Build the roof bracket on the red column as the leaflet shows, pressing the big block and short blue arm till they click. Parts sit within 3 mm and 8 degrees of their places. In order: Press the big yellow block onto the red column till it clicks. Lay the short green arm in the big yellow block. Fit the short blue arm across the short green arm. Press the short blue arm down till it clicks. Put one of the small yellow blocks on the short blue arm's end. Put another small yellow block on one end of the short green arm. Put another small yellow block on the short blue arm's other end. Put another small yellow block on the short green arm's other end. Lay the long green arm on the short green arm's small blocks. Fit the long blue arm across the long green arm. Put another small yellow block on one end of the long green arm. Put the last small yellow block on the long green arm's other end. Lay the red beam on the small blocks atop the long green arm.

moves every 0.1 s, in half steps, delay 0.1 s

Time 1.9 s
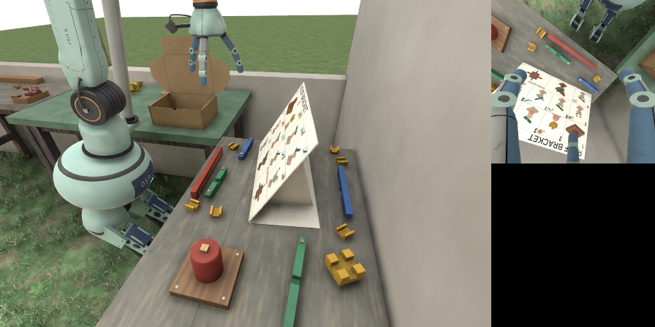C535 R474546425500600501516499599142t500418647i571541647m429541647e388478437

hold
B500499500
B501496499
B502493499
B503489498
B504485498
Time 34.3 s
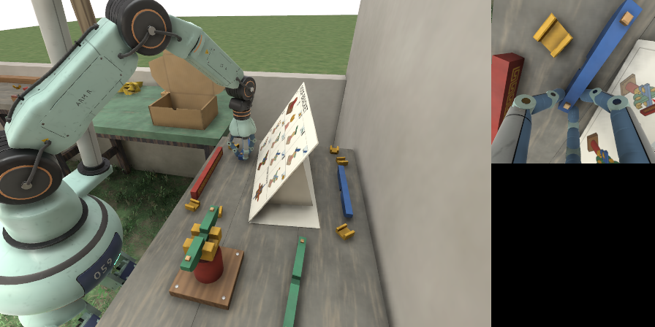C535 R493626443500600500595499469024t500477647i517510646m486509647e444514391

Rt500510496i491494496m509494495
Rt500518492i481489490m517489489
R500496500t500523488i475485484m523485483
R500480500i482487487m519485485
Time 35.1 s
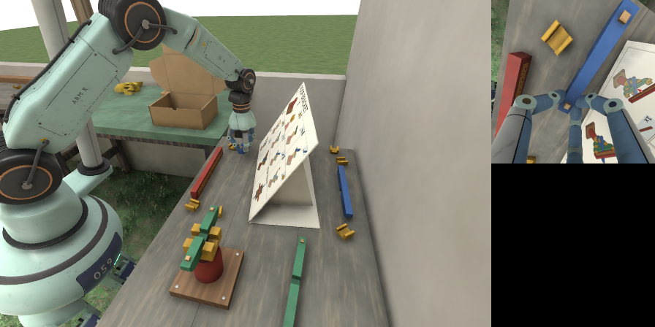C535 R493618443500600500595500469011t500480646i507508642m495508643e442511389

R500492500i491485491m510482489
hold
Rt500523488m509482489
R501498496i492485492m509482490
R500490479500496500500
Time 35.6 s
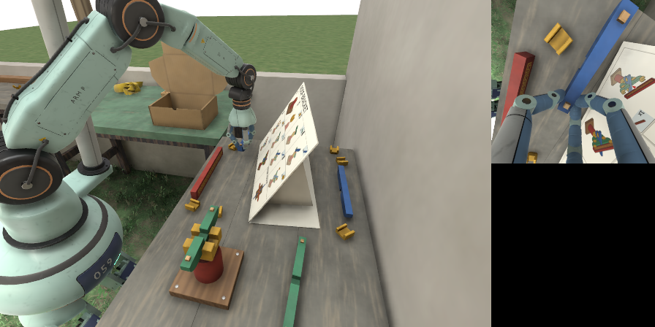C535 R493617443500600500595500469011t500479646i507507642m495507643e442510389

R498478457500492500500i493485492m508481490
R497468430500482500500
R496464405498472501500t500524487i494484492m507481490
R496462391499462502500i494484493m506480491
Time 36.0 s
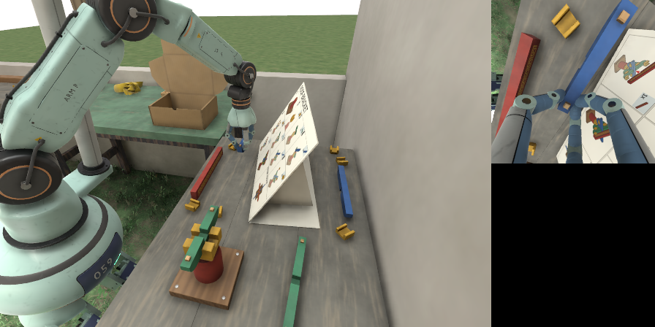C535 R492612432500600500598500479011t500479646i507507643m495507643e438502379

R495460387499454502500
R496462389499450502500
R497460387499450502500i496484493m505480491
R496460385499450502500
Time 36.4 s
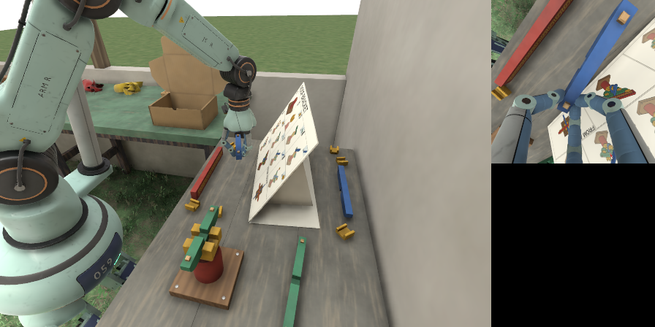C535 R491604408499600500599501512011t500479647i507507643m494507643e431493365

R496460385499450502500
R495462387497450503500
R494462385497450503500t500525486i497483493
R497462387499450502500m504481492
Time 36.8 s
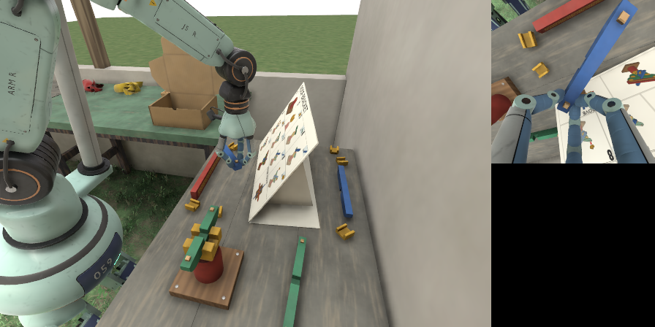C535 R491596383499600499588502548011t500478647i507506643m494506643e422487354

R496460385499450502500
R496460385499450504500
R496462385497450505500
R496462385497450503500
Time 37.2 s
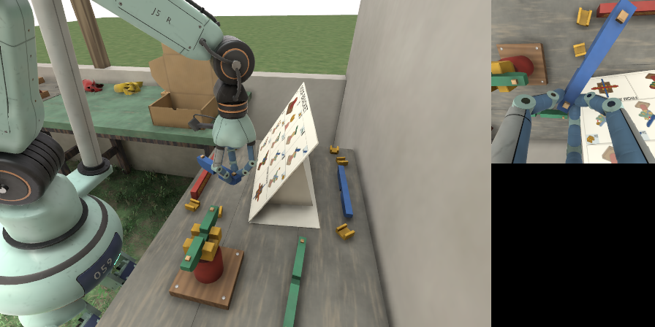C535 R490587358498600499564502576011t500478647i507506643m494506643e415484347

R497464387499450502500
R496474391499458502500
R499488401499466502500
R499510421499476502500t500526486i498483494
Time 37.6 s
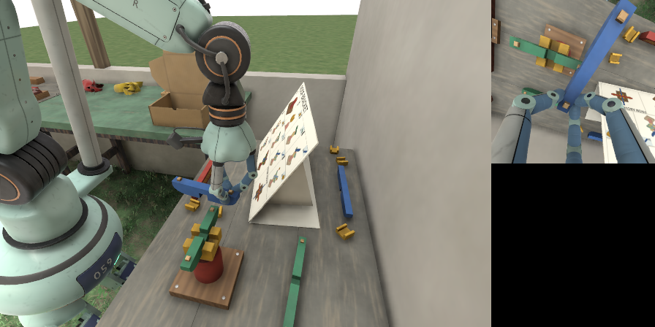C535 R489581335497600498536503593011t500478647i507506643m494506643e412483344

R500532448499486502500
R499538475498492501500
R500532492
R500518500
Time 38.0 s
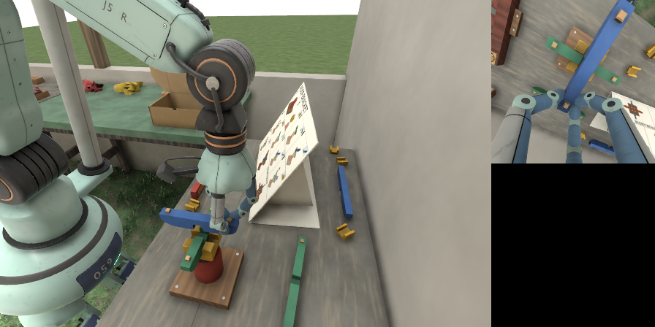C535 R489587325497600497526504597011t500478647i507506643m495506643e416484342

hold
hold
hold
R500500500501500502500
R501502502t500527485i498484494m503482493
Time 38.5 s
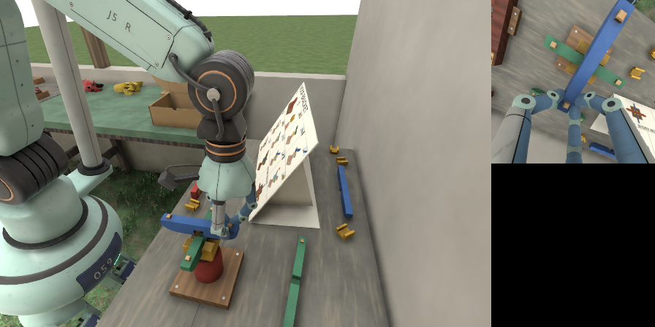C535 R489588325497600497526504596011t500478647i507506643m495506643e416484342

R501504504501500502500
R502506506503500503500
R501506504
R501510502
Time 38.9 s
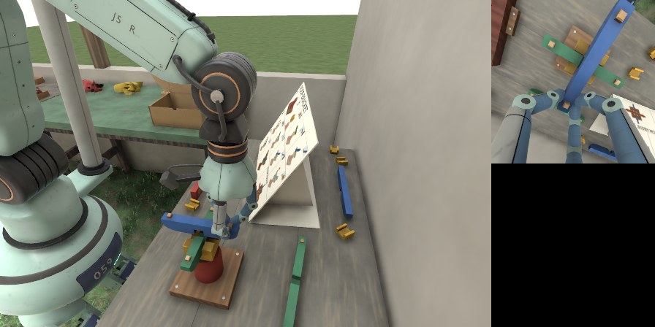C535 R489589326495600498526503597011t500478646i507506643m494506643e418485342

R498510501
R498510501
R500510500
R502512499
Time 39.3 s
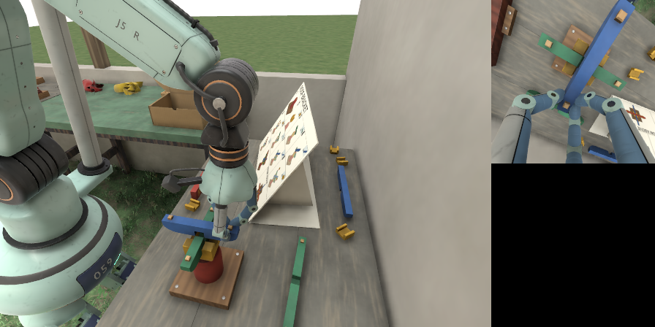C535 R489592326495600498526503597011t500478646i507506643m494506644e419485341

R500512500
R500510500
R500510500
R500512500
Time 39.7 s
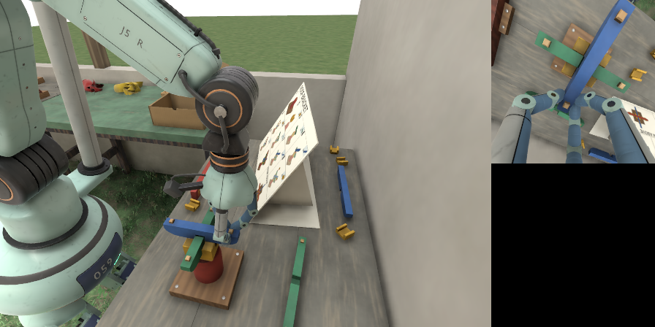C535 R489594326495600498526503597011t500478646i507506643m494506644e420486341

R500512500
R500510500
R498508501
R498506501
